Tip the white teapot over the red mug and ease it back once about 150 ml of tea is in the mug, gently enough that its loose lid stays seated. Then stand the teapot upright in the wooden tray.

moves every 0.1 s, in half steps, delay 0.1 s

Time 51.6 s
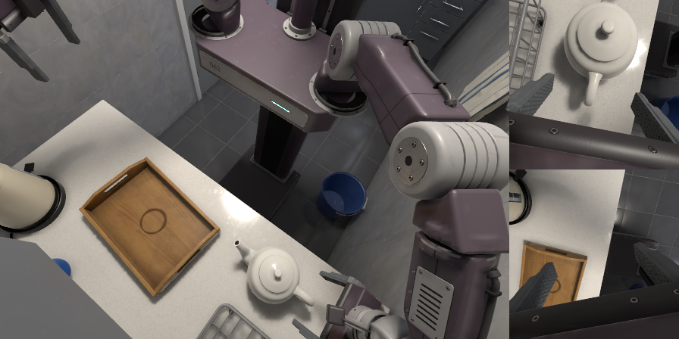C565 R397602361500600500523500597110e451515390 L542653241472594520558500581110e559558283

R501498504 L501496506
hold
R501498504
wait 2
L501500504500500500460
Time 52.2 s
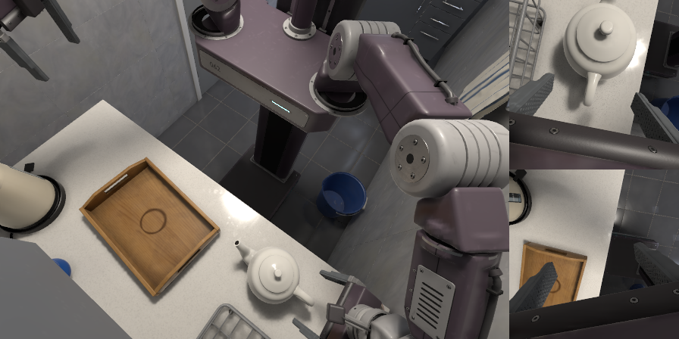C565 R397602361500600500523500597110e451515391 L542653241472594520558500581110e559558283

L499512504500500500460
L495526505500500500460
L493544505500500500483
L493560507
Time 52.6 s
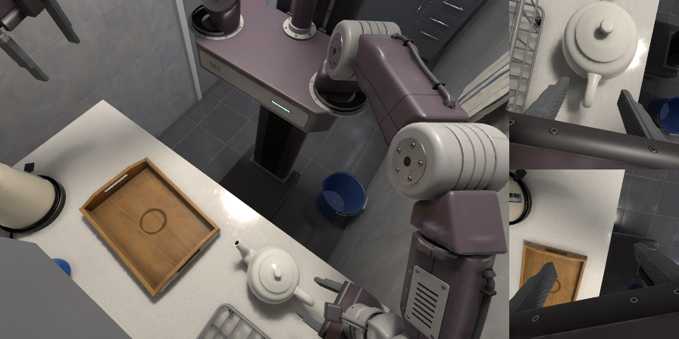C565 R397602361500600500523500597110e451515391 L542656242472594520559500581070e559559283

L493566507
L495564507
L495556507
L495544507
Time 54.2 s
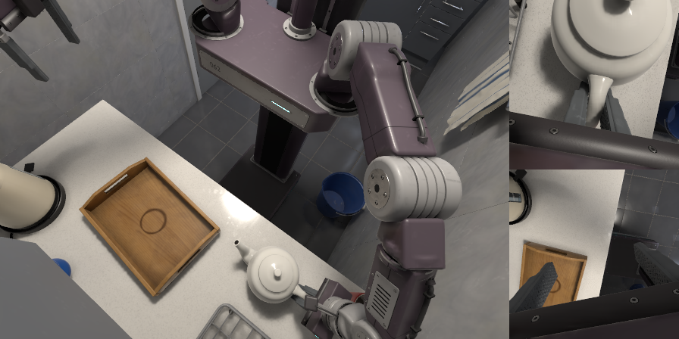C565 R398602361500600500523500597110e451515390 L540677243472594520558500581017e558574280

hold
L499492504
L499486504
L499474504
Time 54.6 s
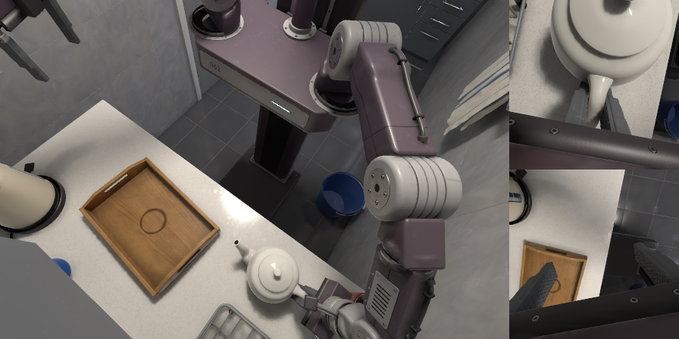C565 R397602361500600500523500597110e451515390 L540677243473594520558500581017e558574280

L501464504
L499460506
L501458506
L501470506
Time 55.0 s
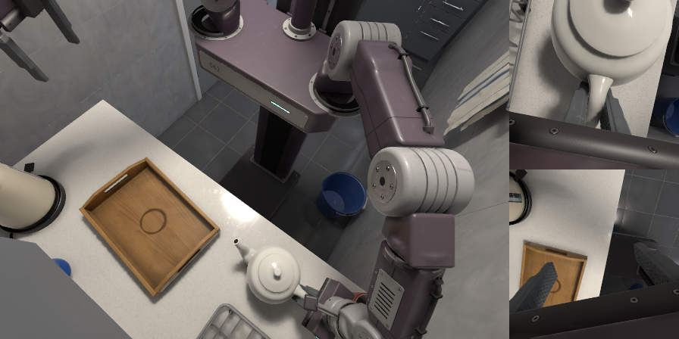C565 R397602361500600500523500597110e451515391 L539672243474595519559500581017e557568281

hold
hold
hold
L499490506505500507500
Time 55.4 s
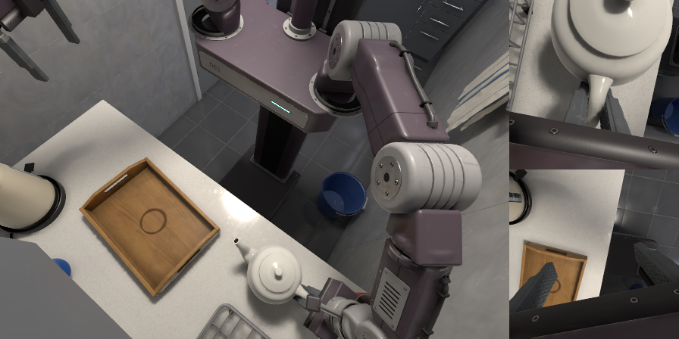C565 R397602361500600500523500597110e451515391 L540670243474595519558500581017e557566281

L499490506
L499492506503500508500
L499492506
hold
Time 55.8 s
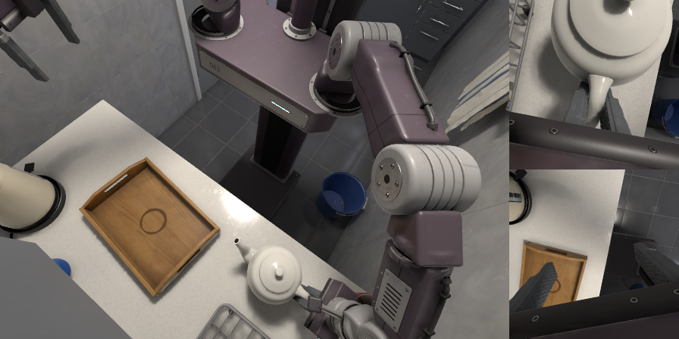C565 R397602361500600500523500597110e451515391 L540670243473594520559500581017e557567281

L503484506505498505500
L507476507505496505500
L522464513505490505500
L543456523503482506500
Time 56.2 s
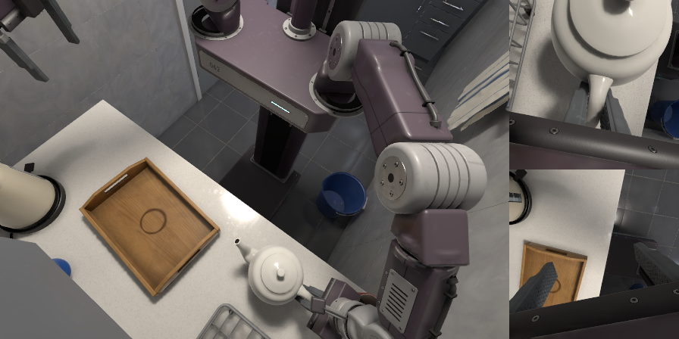C565 R397602361500600500523500597110e451515391 L541668243472594519557500582017e558566281

L565452532503474506500
L577456536504470503500
L582460538504466503500
L580466540504466503500
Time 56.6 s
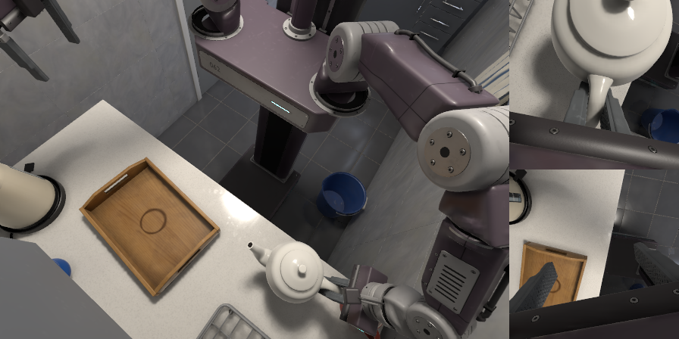C565 R398602361500600500523500597110e451515391 L555660248469594513539500592017e567554285

L578468540504464503500
L576470541504464501500
L576470541502464502500
L572472541502466502500
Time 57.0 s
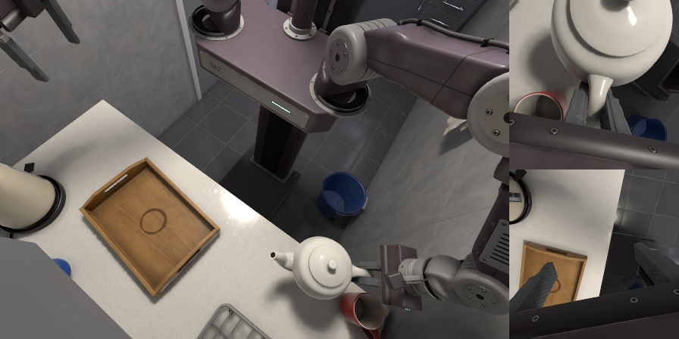C565 R398602361500600500523500597110e451515390 L571655256468595505514499599017e577544292

L570472541502466502500
L570472541502466500500
L568474540502466500500
L563474538504466499500
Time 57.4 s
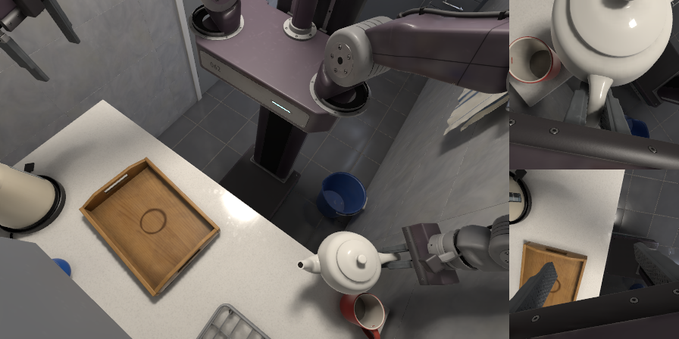C565 R398602361500600500523500597110e451515390 L587651264471596497488499599017e585537300

L561476538504466497500
L561476536503466496500
L559476535503466496500
L555478533503466496500
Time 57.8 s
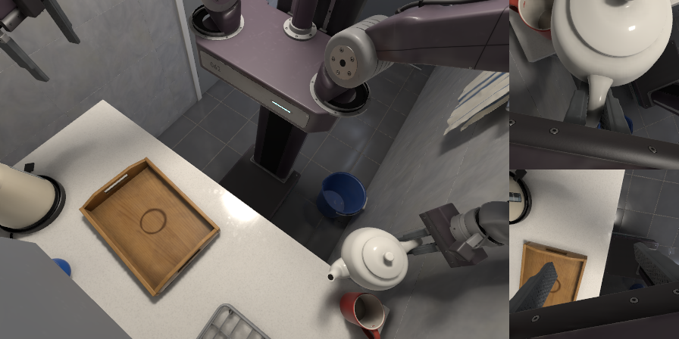C565 R398602361500600500523500597110e451515390 L600647271478597494463498593017e589533308

L554482531503468496500
L550486530505468493500
L548490526507468493500
L545496522507470491500
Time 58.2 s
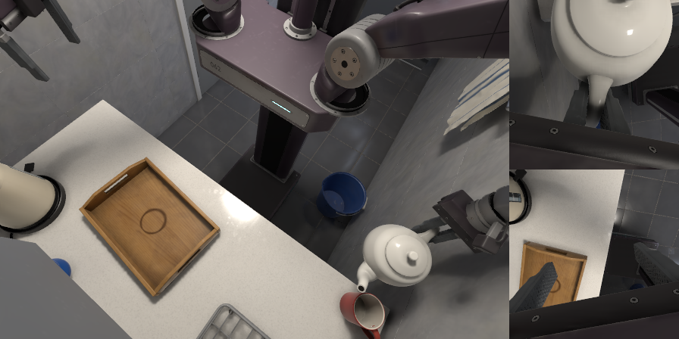C565 R398602361500600500523500597110e451515390 L611645277488599494442498581017e591530312

L541500519507474493500
L534502514505476495500
R499500504 L523502509504482497500
L515500504502488500500
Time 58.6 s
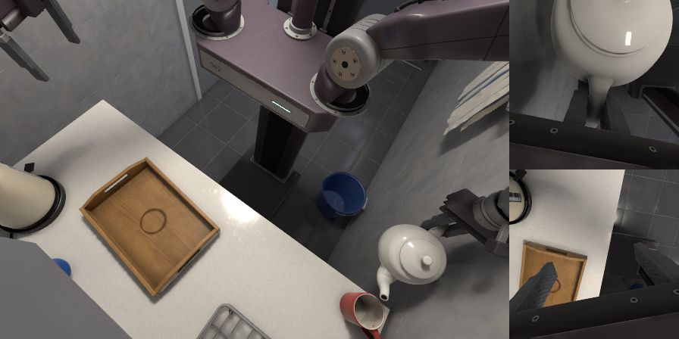C565 R398602361500600500523500597110e451515390 L620647280497600500427498568017e593531312

L506498503
hold
L498492500494500503500
hold
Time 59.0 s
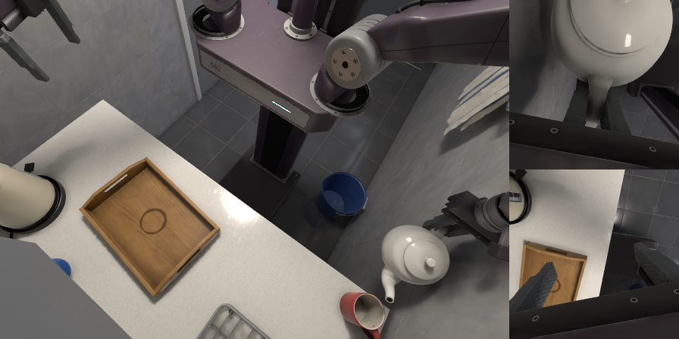C565 R398602361500600500523500597110e451515390 L622648281497600502424497565017e594533311

L496492503494500503500
L496492503494500503500
hold
L498490500492500503500
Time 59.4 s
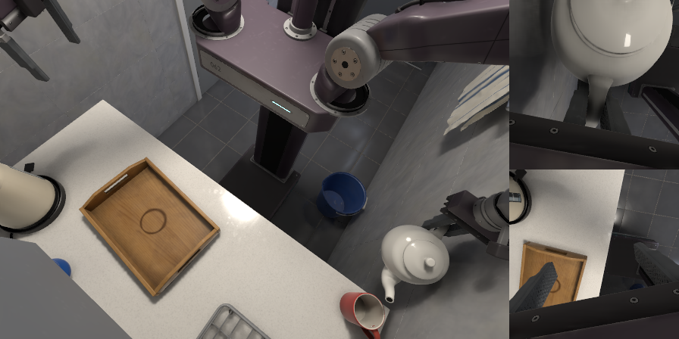C565 R398602361500600500523500597110e451515390 L622648281498600501424498565017e594532312

hold
hold
hold
hold
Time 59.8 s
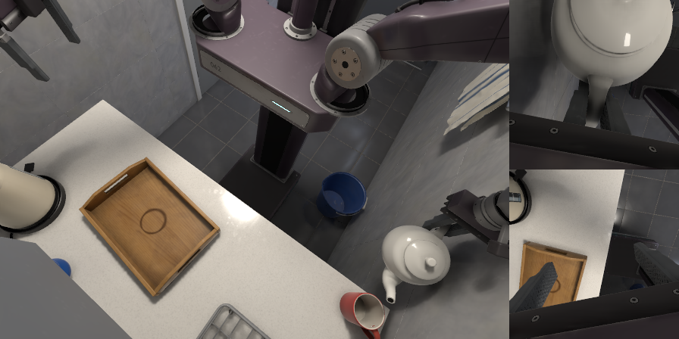C565 R398602361500600500523500597110e451515390 L622648281498600500424499565017e594532312

L496492503
L494492503
hold
hold
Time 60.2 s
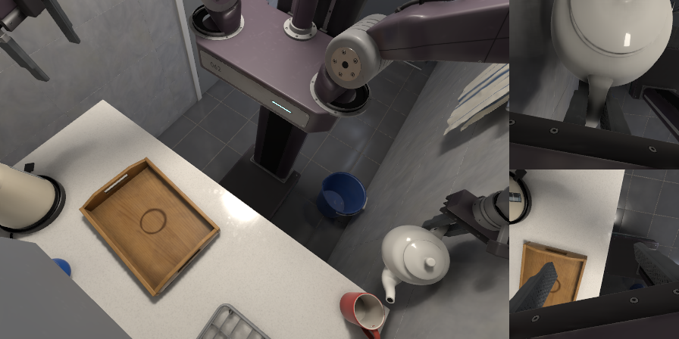C565 R398602361500600500523500597110e451515390 L622648281498600500424499565017e594532312

hold
L494492497500500500500
L489490491504500497500
L484484488507500495500
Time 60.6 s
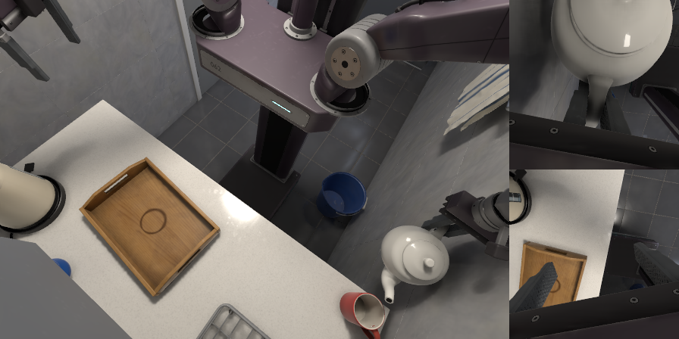C565 R398602361500600500523500597110e451515390 L621648280500600502424499565017e593532311

L484480488509500493500
L484478488509500491500
L484478488509502493500
L487474490509502493500
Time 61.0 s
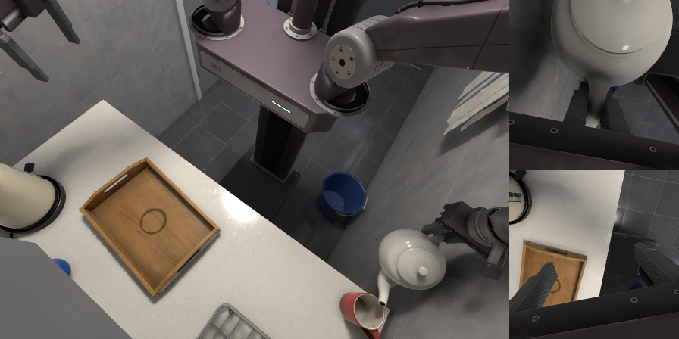C565 R398602361500600500523500597110e451515390 L619646277509599512424499565017e588532307

L489472493509500493500
L491474495505500495500
L492476497504500497500
L494478499504500497500
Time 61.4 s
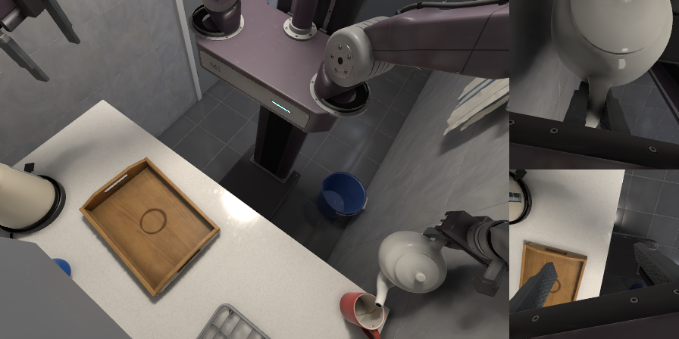C565 R398602361500600500523500597110e451515390 L617642275516596521424498565017e583533303

L496480499504500497500
L494484499502500498500
L496486501
L496488501498502500500
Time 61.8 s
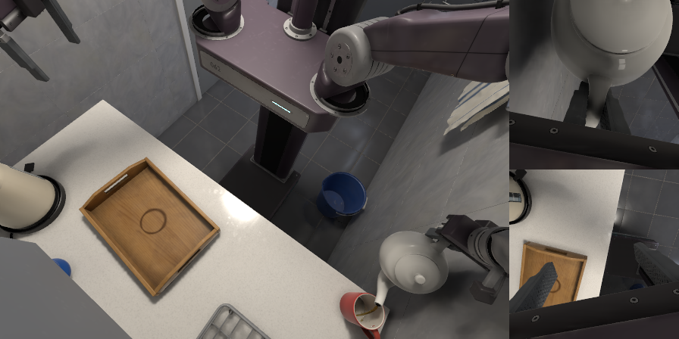C565 R398602361500600500523500597110e451515390 L616639275520595526424499565017e581534302

hold
L496490501498500502500
hold
hold
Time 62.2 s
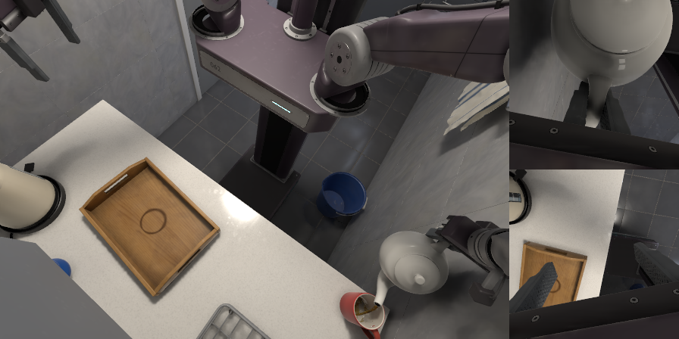C565 R398602361500600500523500597110e451515390 L616639274521594526424498565017e581534301

hold
L496492503496500501500
hold
hold
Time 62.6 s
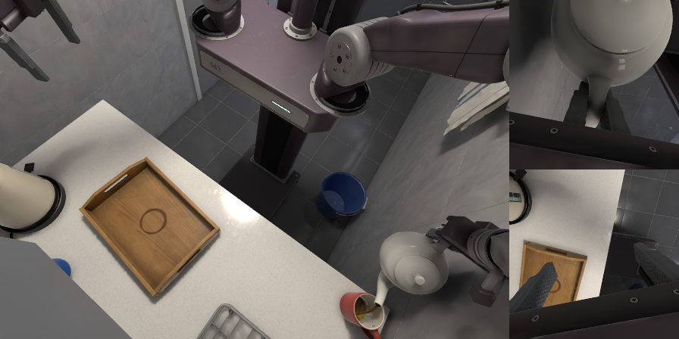C565 R398602361500600500523500597110e451515390 L616639274522594526424499565017e580534301

L498490502
hold
L498490502496500501500
hold
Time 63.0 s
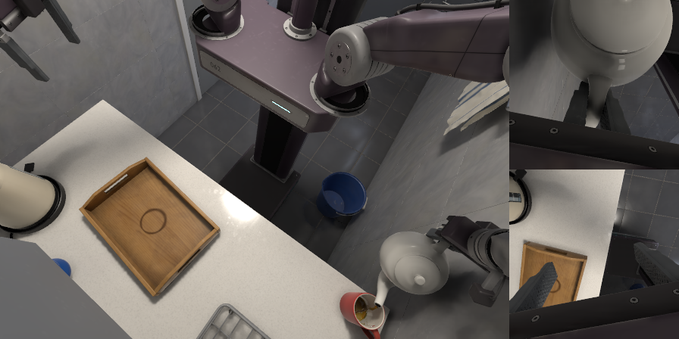C565 R398602361500600500523500597110e451515390 L616638274522594526424499565017e580533301

L496490503
L496490501498500502500
L496490501
hold
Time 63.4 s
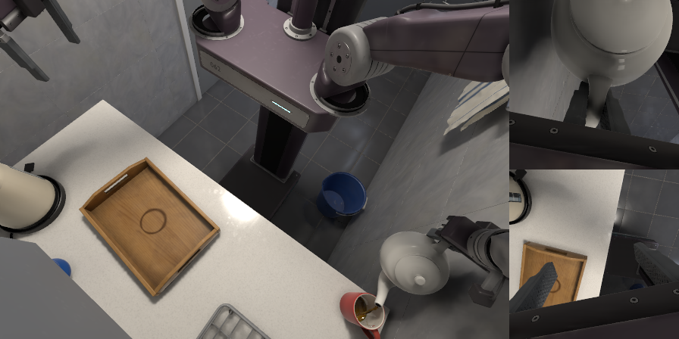C565 R398602361500600500523500597110e451515390 L616638274523594527424500565017e580533301

L496490503498500500500
hold
L496490501
hold
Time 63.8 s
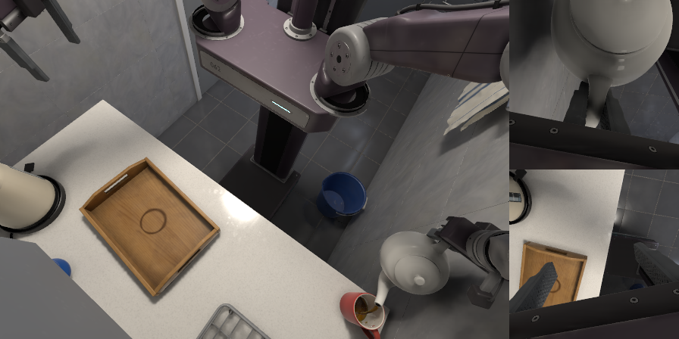C565 R398602361500600500523500597110e451515390 L616637274524593528424500565017e579533301

hold
hold
hold
hold
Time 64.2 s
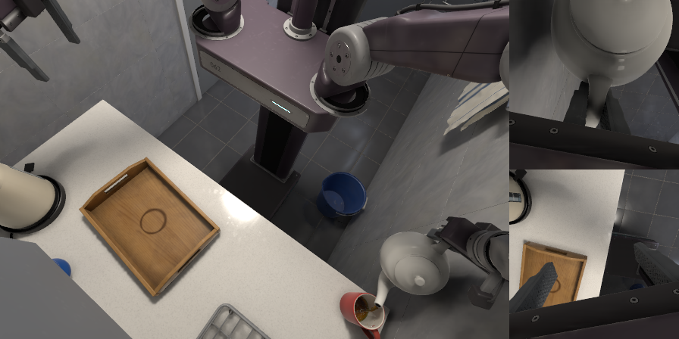C565 R398602361500600500523500597110e451515390 L616637274524593527424500565017e579533301

L498492502
hold
hold
hold
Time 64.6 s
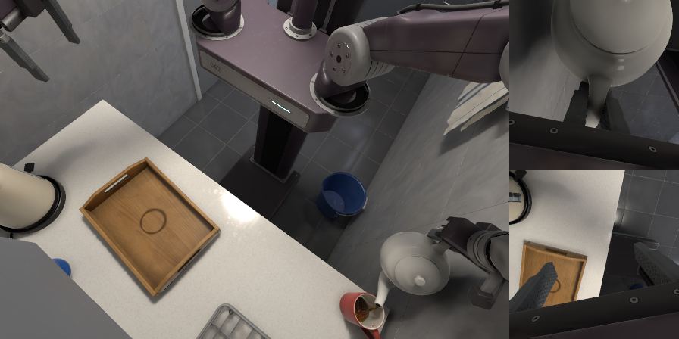C565 R398602361500600500523500597110e451515390 L616637274524593527424500565017e579533301

L498492502498500502500
hold
hold
L496490503498500500500
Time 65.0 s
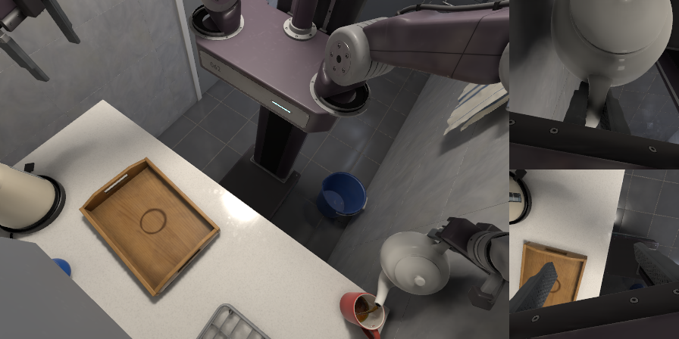C565 R398602361500600500523500597110e451515390 L616637274524593528424499565017e579534301

hold
L496490501
L498490500
L498490500498500502500
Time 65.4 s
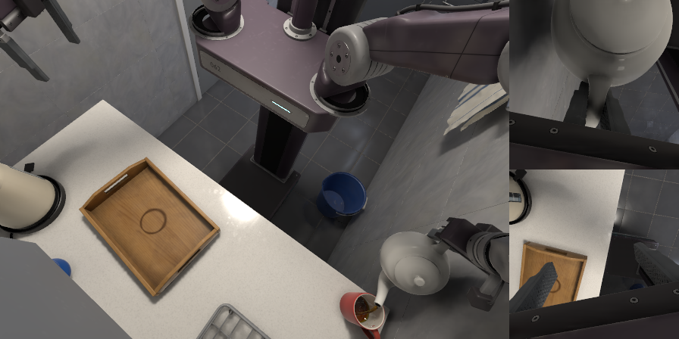C565 R398602361500600500523500597110e451515390 L615637274524593529424500565017e579534300

L498490502498500500500
L496492503498500500500
L496492503
L496492503498500502500
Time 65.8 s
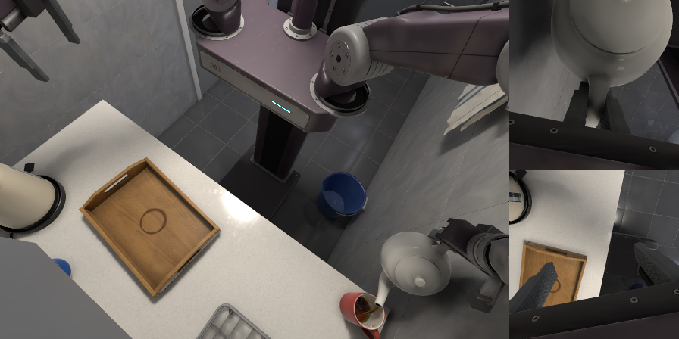C565 R398602361500600500523500597110e451515390 L615636273525592529424500565017e578534300

hold
L498492502
hold
hold
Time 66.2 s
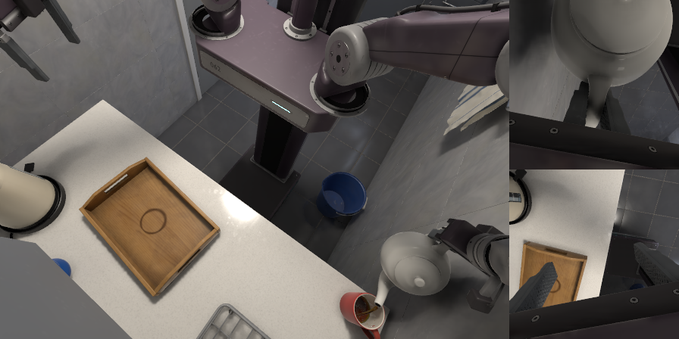C565 R398602361500600500523500597110e451515390 L615636273525592530424500565017e578534300

hold
hold
L496490501498500500500
hold
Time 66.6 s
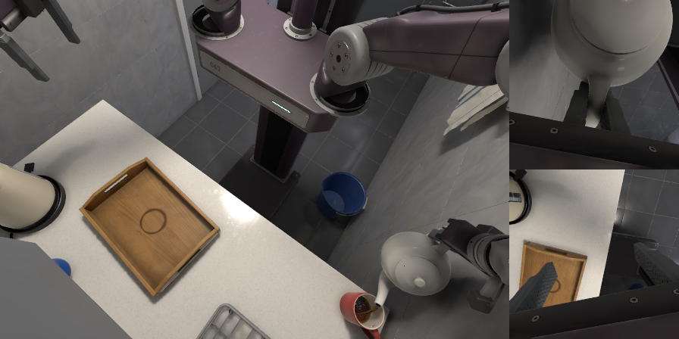C565 R398602361500600500523500597110e451515390 L615636273525592530424500565017e578534300

hold
L496492503498500502500
hold
hold
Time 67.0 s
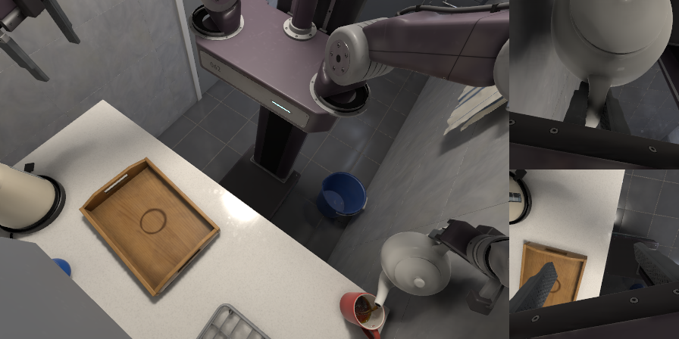C565 R398602361500600500523500597110e451515390 L615635273526591531424500565017e578534300

L498492500
L498490500498500500500
hold
L496492503
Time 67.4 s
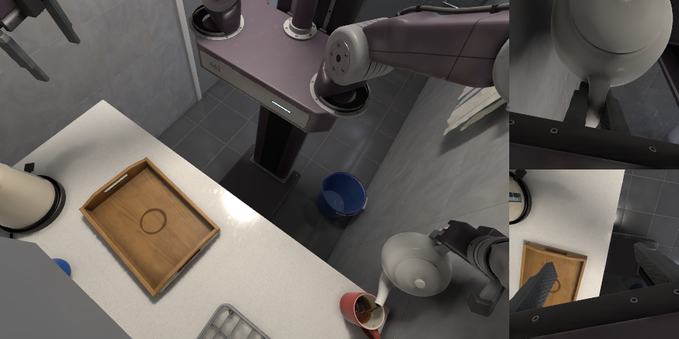C565 R398602361500600500523500597110e451515390 L615635273527591531424500565017e578534299

L496492503498500502500
hold
hold
hold
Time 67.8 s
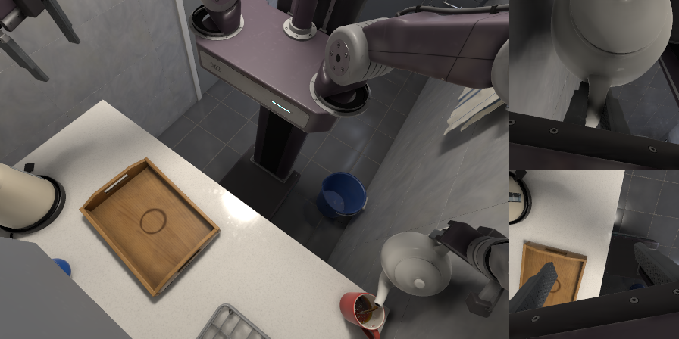C565 R398602361500600500523500597110e451515390 L615635273527591532424500565017e577535299

hold
L496492503
L496490503498500500500
hold
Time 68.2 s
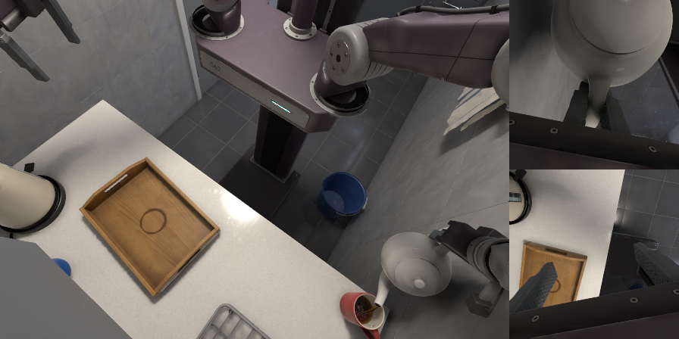C565 R398602361500600500523500597110e451515390 L615635273527591532424500565017e577535299

hold
L498492502498500502500
L501498504495500505500
L503508510489500509500
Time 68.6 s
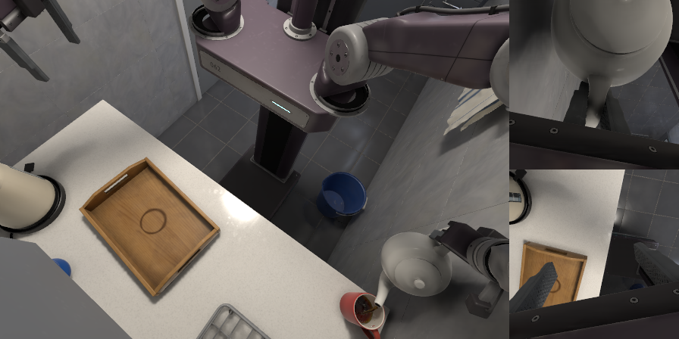C565 R398602361500600500523500597110e451515390 L615635273528591532424500565017e577535299

L506516513484500514500
L508520515482500514500
L510524515480500517500
L508524513480500517500
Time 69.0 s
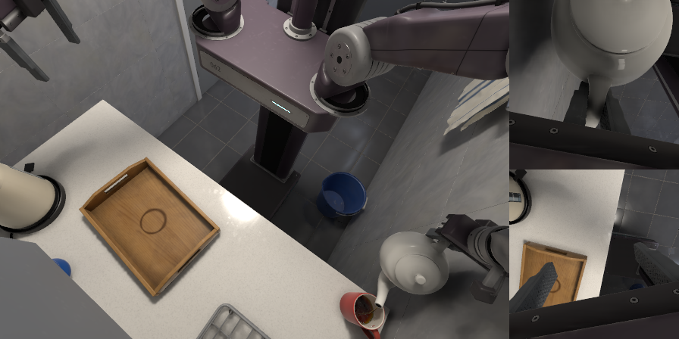C565 R398602361500600500523500597110e451515390 L617640275519595523424500565017e581533302

L505522509480500515500
L503516508483500512500
L501506506489500509500
hold
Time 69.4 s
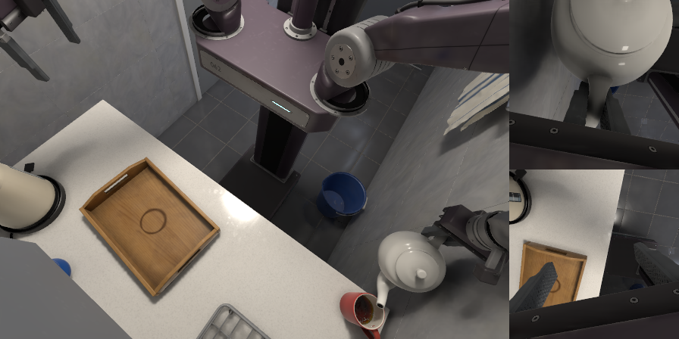C565 R398602361500600500523500597110e451515390 L618645276510599512424500566017e586532306

L496494503
hold
hold
L498492502
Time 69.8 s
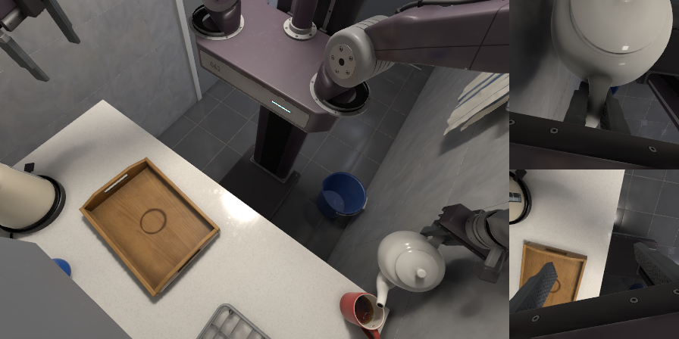C565 R398602361500600500523500597110e451515390 L618646276510599512424500565017e587532306

hold
L498490502
hold
hold
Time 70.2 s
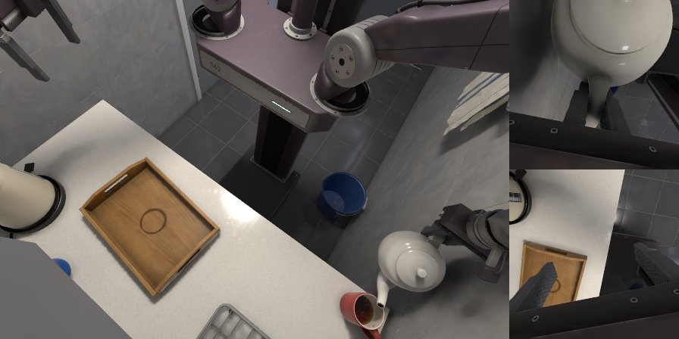C565 R398602361500600500523500597110e451515390 L618645277510599512424500565017e587532306

hold
hold
hold
hold
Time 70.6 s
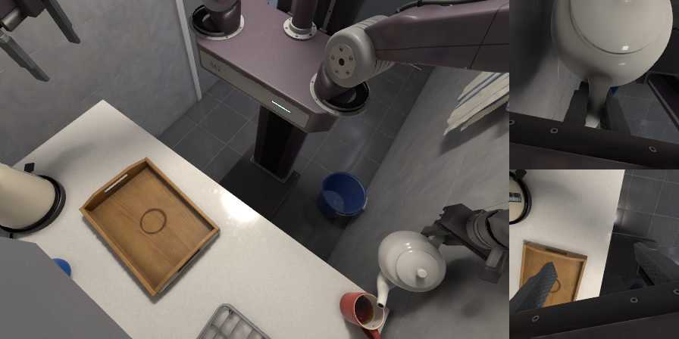C565 R398602361500600500523500597110e451515390 L618645276510599512424500565017e587532306

L496492503
L489488506495498505500
L477482509491496507500
L455472514485494512500
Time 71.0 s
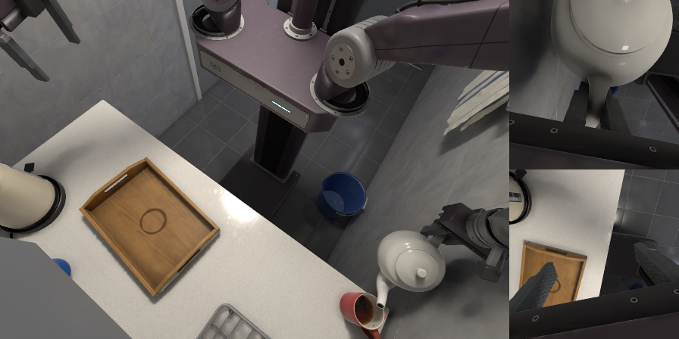C565 R398602361500600500523500597110e451515390 L617645277509599510424500565017e586532307

L434464517482492514500
L415456515482490516500
L405454512482488516500
L398454507482488514500
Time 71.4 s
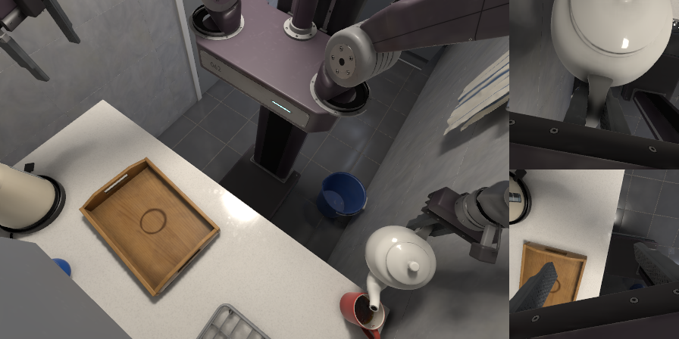C565 R398602361500600500523500597110e451515390 L603638279500600499420500560017e581523314

L394458504481488513500
L391460500483488512500
L391462498486488514500
L391466496487488512500
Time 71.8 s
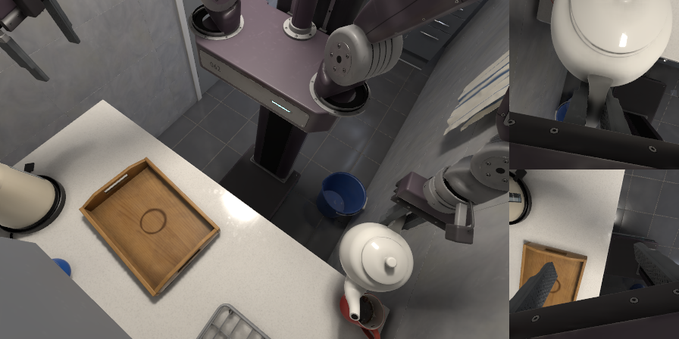C565 R398602361500600500523500597110e451515390 L581631279494599488415501553017e570514323

L391468496487488510500
L391472496487488510500
L391474498489488509500
L399478499491490509500
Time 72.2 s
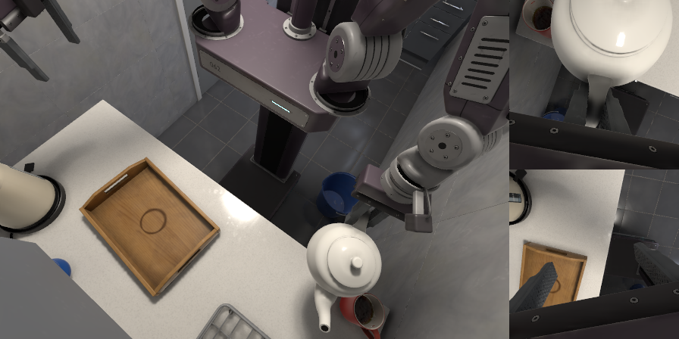C565 R397602361500600500523500597110e451515390 L559626278491598480411501545017e560510330

L407480500491492509500
L417482501491492507500
L426486502491492505500
L432488503493494507500
